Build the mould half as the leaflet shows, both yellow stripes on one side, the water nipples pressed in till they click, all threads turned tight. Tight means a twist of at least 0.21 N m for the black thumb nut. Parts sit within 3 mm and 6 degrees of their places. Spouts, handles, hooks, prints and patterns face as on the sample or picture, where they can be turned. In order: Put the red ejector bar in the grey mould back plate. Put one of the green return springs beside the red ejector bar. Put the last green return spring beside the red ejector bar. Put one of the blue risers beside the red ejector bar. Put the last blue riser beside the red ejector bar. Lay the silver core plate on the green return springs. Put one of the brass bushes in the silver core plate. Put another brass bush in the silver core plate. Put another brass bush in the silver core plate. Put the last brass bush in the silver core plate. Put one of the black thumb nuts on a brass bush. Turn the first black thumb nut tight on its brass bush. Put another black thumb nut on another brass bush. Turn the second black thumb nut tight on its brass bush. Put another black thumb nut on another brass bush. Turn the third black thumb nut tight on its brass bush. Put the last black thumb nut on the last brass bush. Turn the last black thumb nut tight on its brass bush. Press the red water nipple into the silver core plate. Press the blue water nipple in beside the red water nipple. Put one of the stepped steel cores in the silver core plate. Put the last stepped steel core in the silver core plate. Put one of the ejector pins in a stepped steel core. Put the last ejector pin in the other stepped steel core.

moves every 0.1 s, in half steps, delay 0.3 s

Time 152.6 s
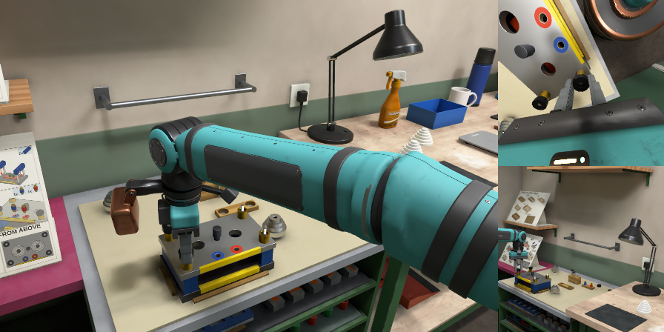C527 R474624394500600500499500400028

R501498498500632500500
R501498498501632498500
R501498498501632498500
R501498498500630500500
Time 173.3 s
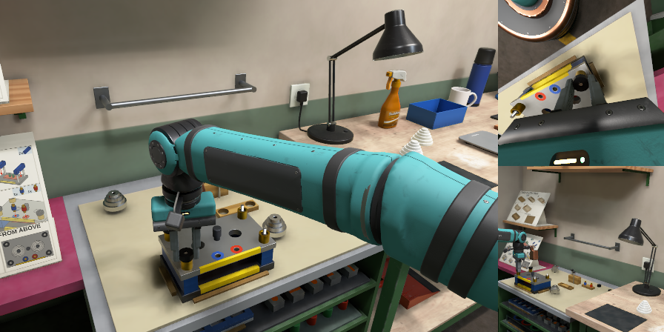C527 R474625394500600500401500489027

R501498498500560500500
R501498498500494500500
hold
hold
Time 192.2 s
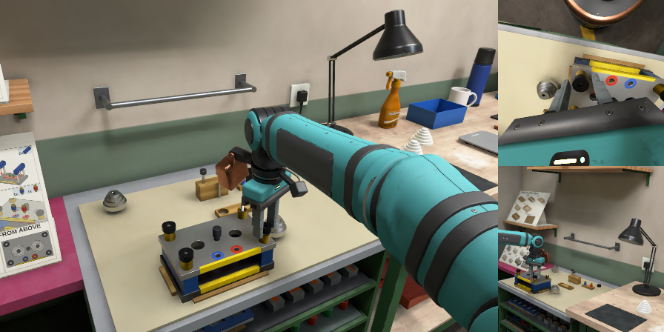C527 R513624416500600500456500410041

R503498499500370500500
R500498500500370500500
R500498500500370500500
R501498498500370500500
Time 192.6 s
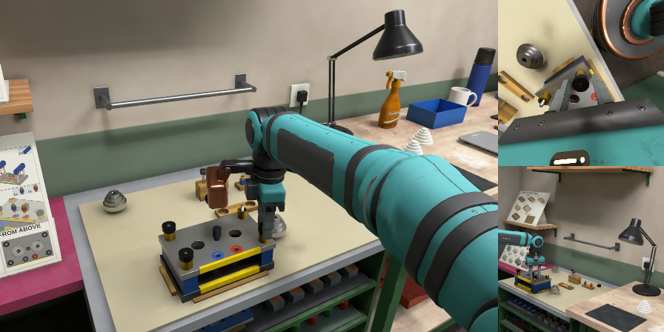C527 R513624415500600500535500406041

R501498498500372500500
R501496498500378500500
R501498498498408499500
R503498499498442499460
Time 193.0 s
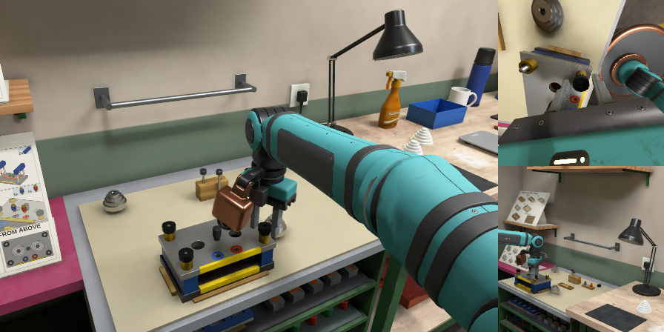C527 R513624415500600500592500462041

R503498499500474500500
R501498498500490500500
hold
hold
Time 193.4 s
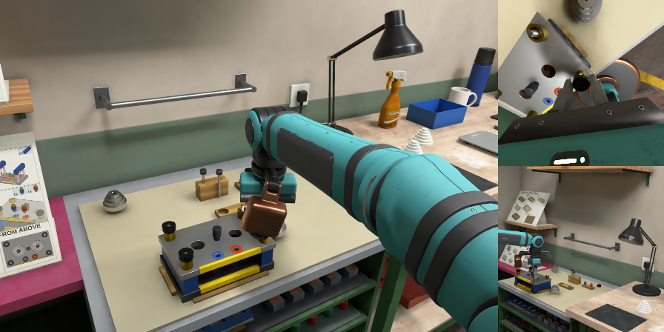C527 R513624416500600500600500505029

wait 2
R501498498500546500500
R501498498500592500500
R501498498500624500500
R501498498500630500500
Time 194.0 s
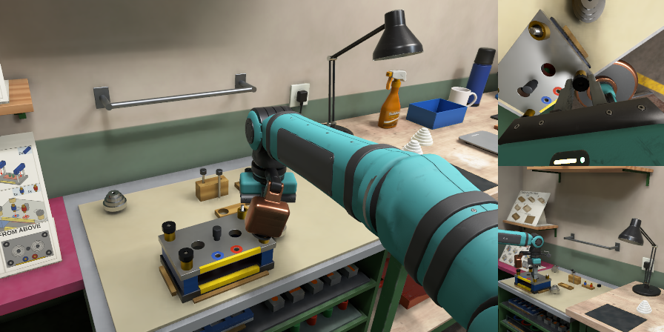C527 R513624416500600500600500505029

R503498499500630500500
R503498499500630500500
R503498499500632500500
R503498499500632500500
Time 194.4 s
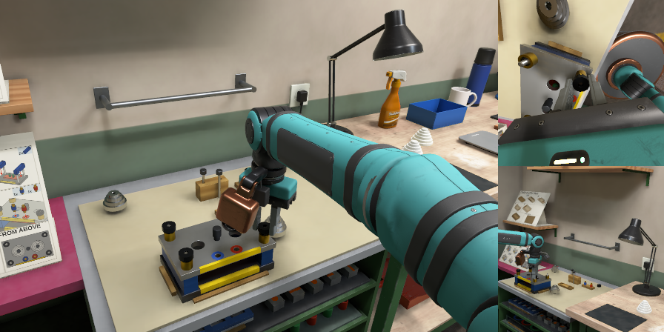C527 R513624416500600500577500436029

R501498498500632500500
R501498498500632500500
R501498498500632500500
R501498498500632500500
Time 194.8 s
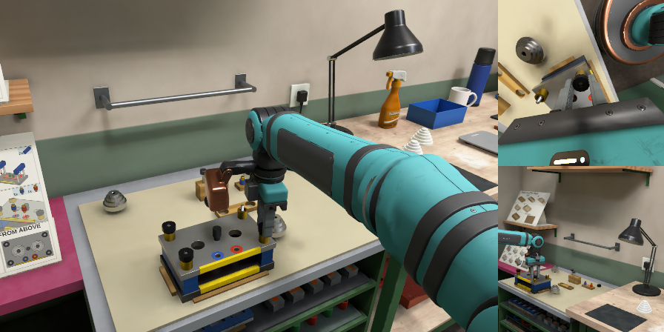C527 R513624416500600500505500400029

R501498498500632500500
R501498498500632500500
R501498498500632500500
R501498498500630500500
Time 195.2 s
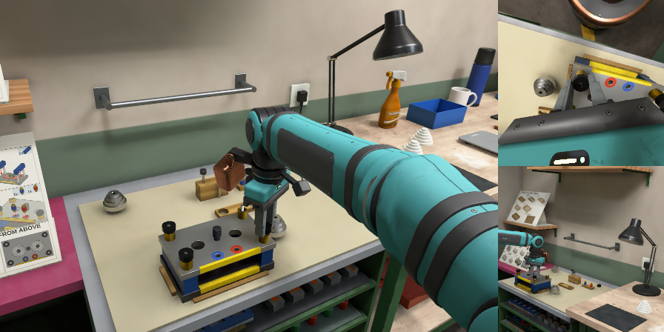C527 R513624416500600500430500429029

R501498498500630500500
R501498498500632500500
R501498498500632500500
R501498498500632500500
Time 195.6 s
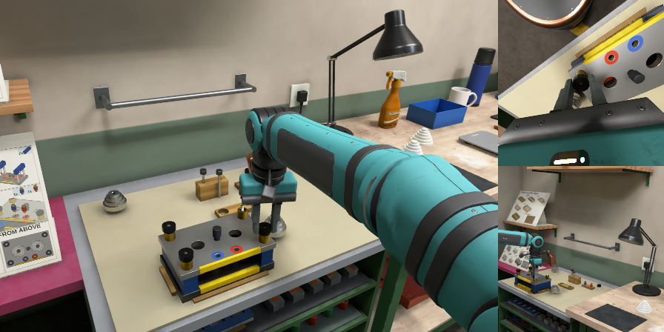C527 R513624416500600500400500503029

R501498498500632500500
R501498498500632500500
R501498498500632500500
R501498498500632500500
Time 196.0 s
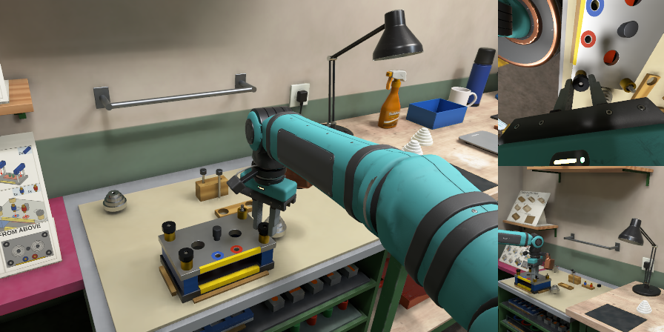C527 R513624416500600500435500576029

R501498498500632500500
R501498498500632500500
R501498498500630500500
R501498498500624500512
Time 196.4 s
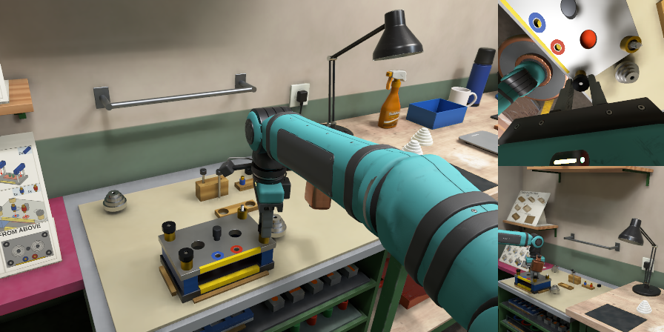C527 R513624416500600500512500599029

R501498498500586500500
hold
hold
R501498498500494500500
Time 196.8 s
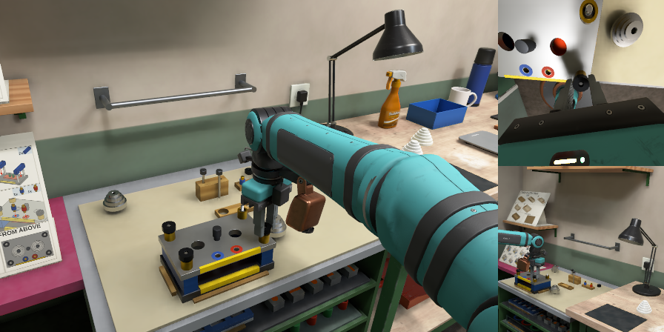C527 R513624416500600500579500561041

R501498498500454500500
R501498498500412500500
R503498499500382500500
R503498499500372500500
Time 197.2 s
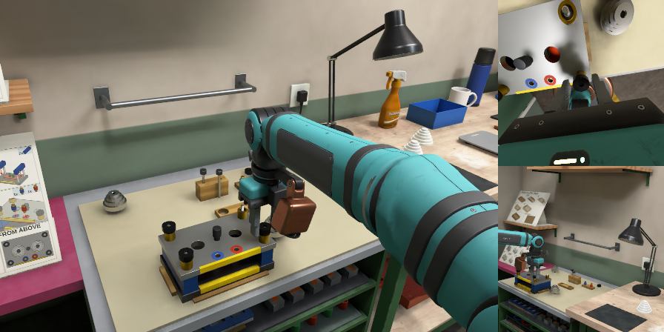C527 R513624416500600500583500555041

R501498498500370500500
R501498498500370500500
R501498498500370500500
R501498498500370500500
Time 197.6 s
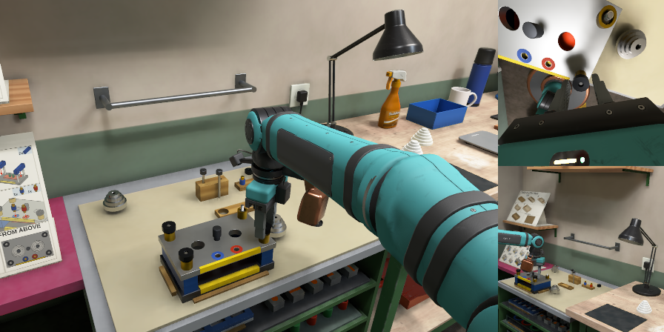C527 R513624416500600500527500596041

R501498498500370500500
R501498498499370502500
R501498498499370502500
R501498498501372503500
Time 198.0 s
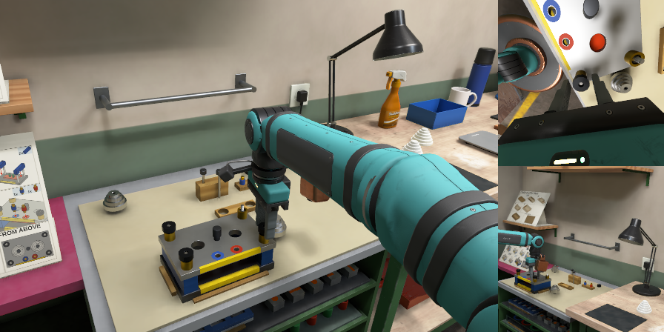C527 R513624416501600500448501585041

R501498498502372501500
R503498499502370501500
R503498499500370500500
R503498499500370500500
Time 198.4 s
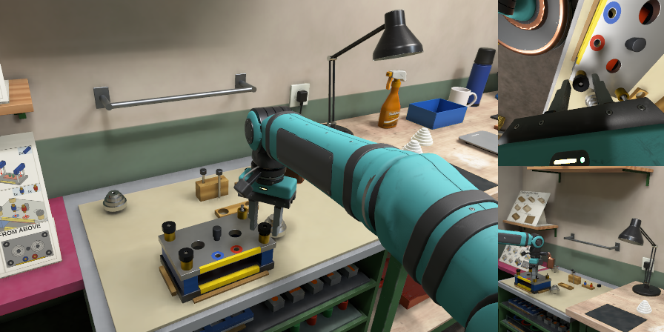C527 R513624416500600500402500521041

R501498498500370500500
R501498498499370502500
R501498498499372502500
R501498498499372502500
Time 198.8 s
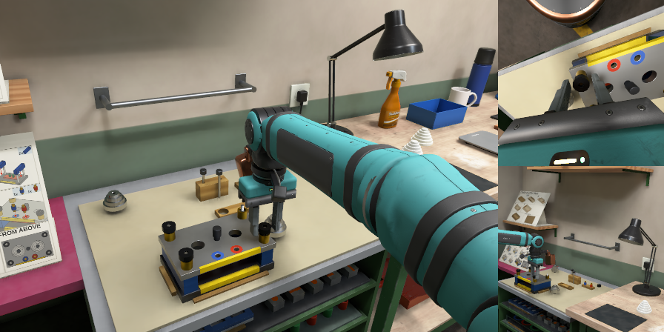C527 R513624416501600500418500443041

R501498498500370500500
R501498498500370500500
R502498501500370500500
R502498501500370500500
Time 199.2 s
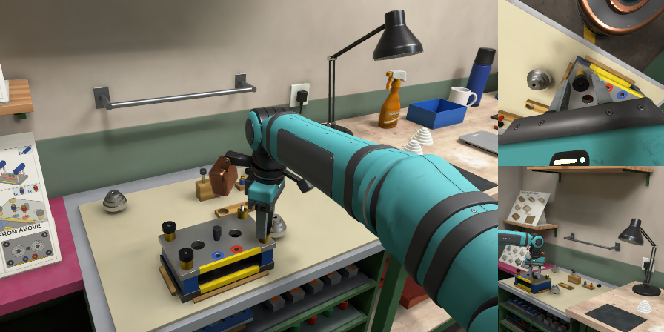C527 R513624415500600500485500401041

R501498498500370500500
R501498498500370500500
R501498498500372500500
R501498498498378499500
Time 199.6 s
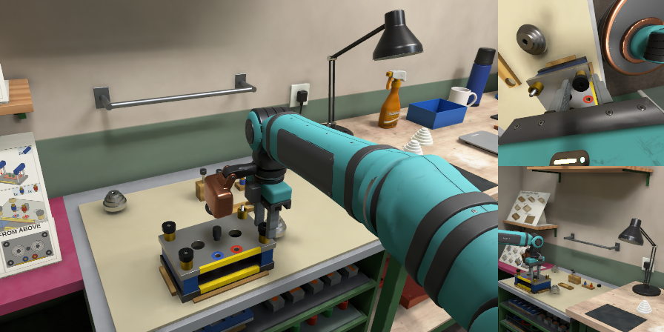C527 R513624416500600500562500422041

R501498498498408499500
R501498498500442500460
R503498499500474500500
R501498498500490500500
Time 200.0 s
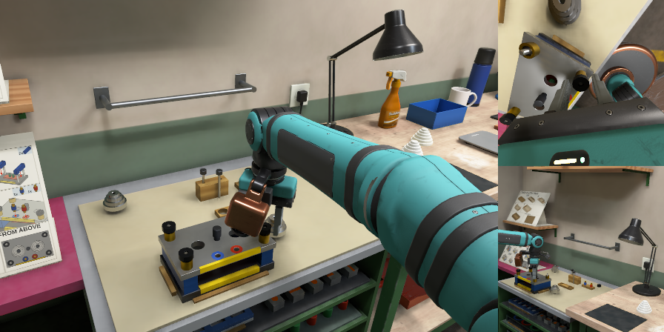C527 R513624415500600500599500488041

hold
hold
R501498498500500500500
hold
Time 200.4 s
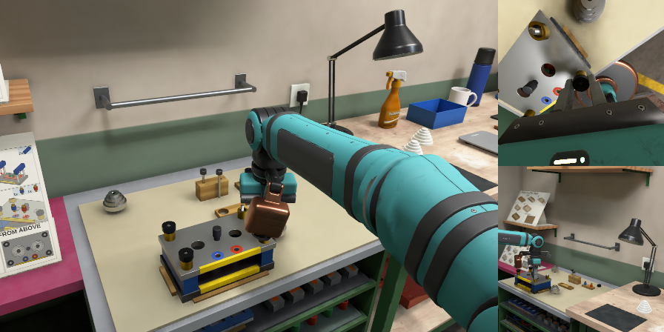C527 R513624416500600500600500507029

hold
R501498498500546500500
R501498498500592500500
R501498498500624500500
R501498498500630500500
R501498498500630500500
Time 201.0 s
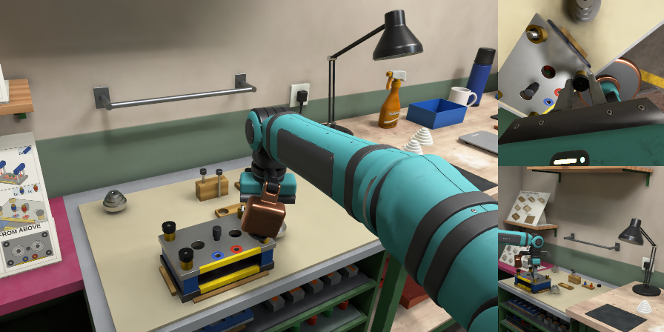C527 R513624416500600500598500482029

R501498498500632500500
R501498498500632500500
R501498498500632500500
R501498498500632500500
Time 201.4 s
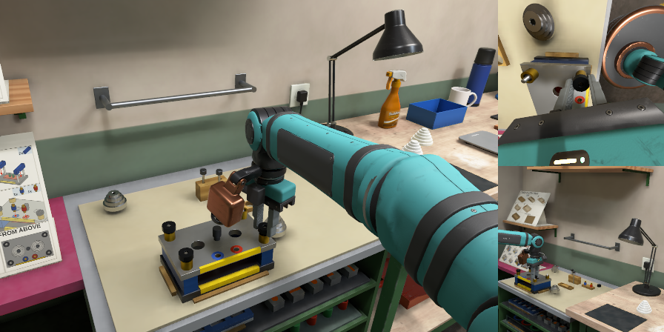C527 R513624416500600500554500416029

R501498498500632500500
R501498498500632500500
R501498498500630500500
R501498498500630500500
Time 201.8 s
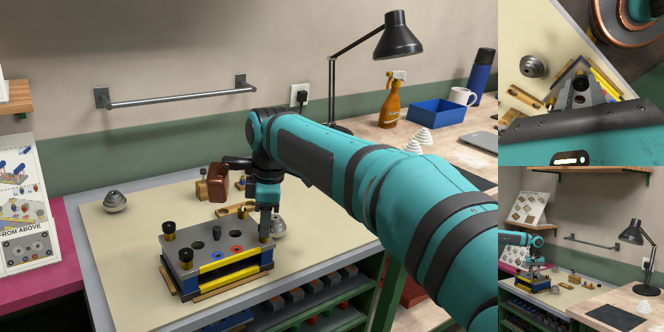C527 R513624416500600500474500403029

R501498498500632500500
R501498498500632500500
R501498498500632500500
R501498498500632500500
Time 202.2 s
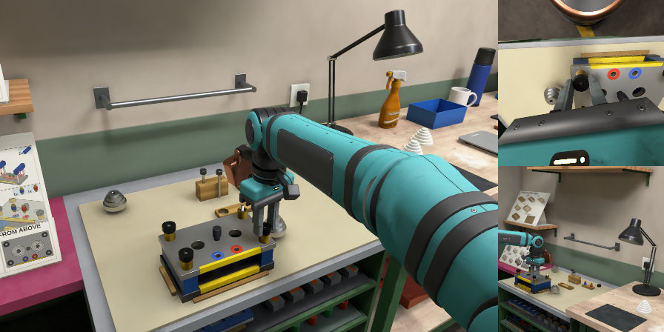C527 R513624416500600500412500453029

R501498498500632500500
R501498498500632500500
R501500498500632500500
R501500498500632500500
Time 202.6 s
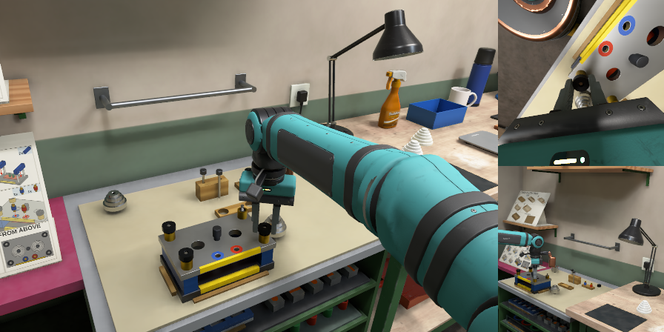C527 R513624416500600500406500534029

R501500498500632500500
R501500498500630500500
R501500498500630500500
R501500498500632500500
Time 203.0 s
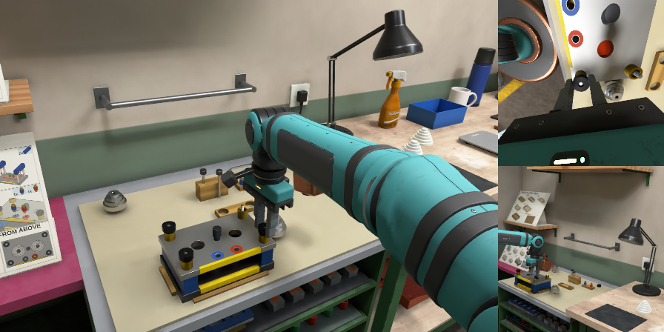C527 R513624416500600500461500592029

R501500498500632500500
R501500498500632500500
R501500498500624500512
R501500498500586500500
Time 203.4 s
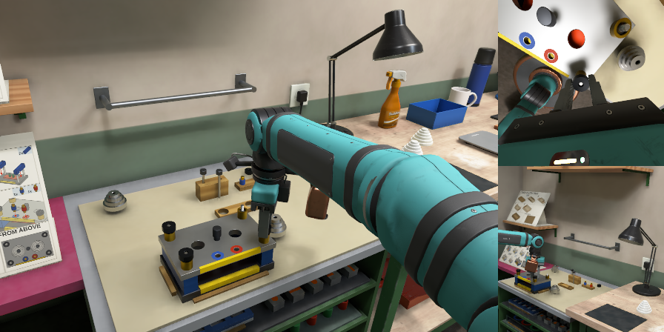C527 R513624416500600500541500591029

R501498498500542500500
hold
R503498499500494500500
R501498498500454500500
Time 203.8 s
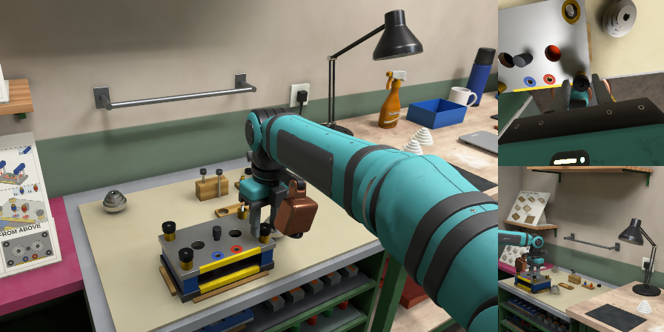C527 R513625416500600500585500553041

R501498498500412500500
R501498498500382500500
R501498498500372500500
R501498498500370500500
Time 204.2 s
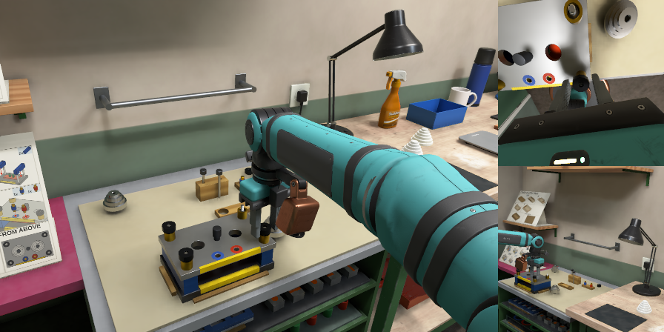C527 R513624416500600500570500572041

R501498498500370500500
R503498499500370500500
R503498499500370500500
R501498498502370501500
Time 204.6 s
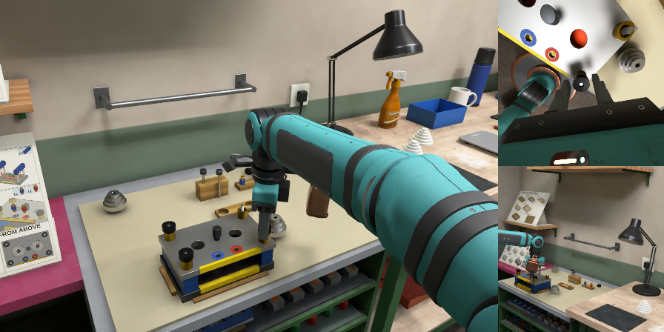C527 R513624416500600500496500600041

R501498498502370501500
R501498498500370500500
R501498498500370500500
R501498498500370500500
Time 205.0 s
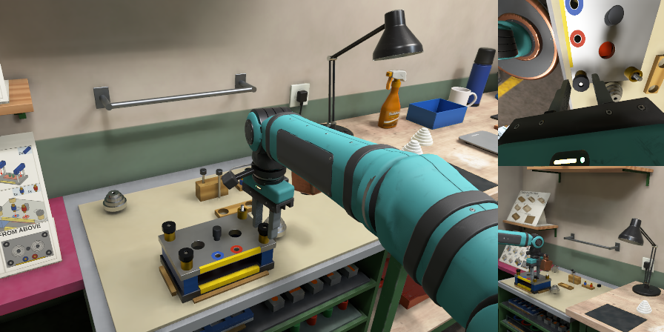C527 R513625416500600500425500566041

R501498498499372502500
R503498499499372502500
R503498499499370502500
R503498499502370501500
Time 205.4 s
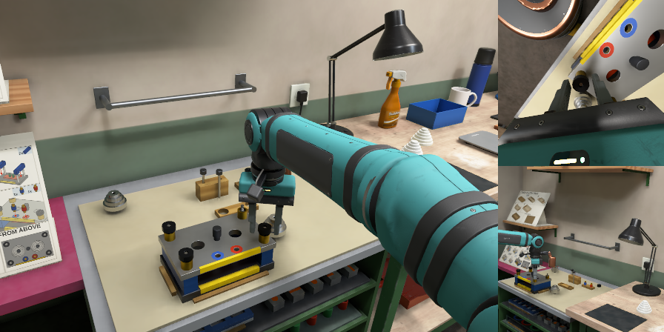C527 R513624415501600500401501490041

R501498498502370501500
R501498498500370500500
R501498498500370500500
R501498498500372500500
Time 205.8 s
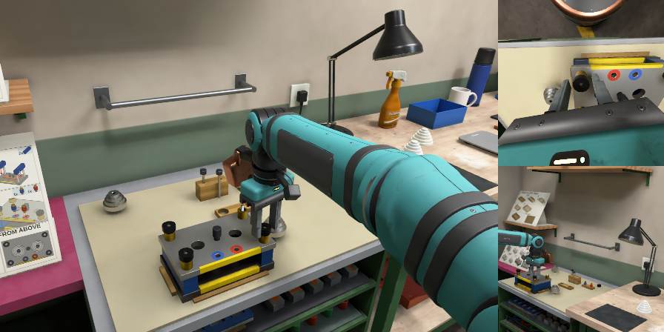C527 R513624416500600500439500421041

R501498498499372502500
R501498498498370499500
R502498501498370499500
R500498500500370500500
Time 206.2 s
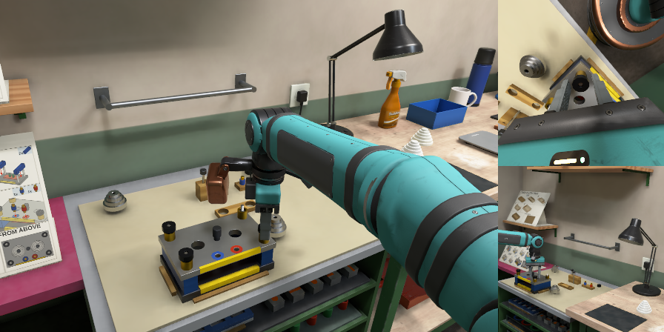C527 R513624415500600501516501401041

R501498498499370502500
R501498498500370500500
R503498499500376500500
R501498498500408500500
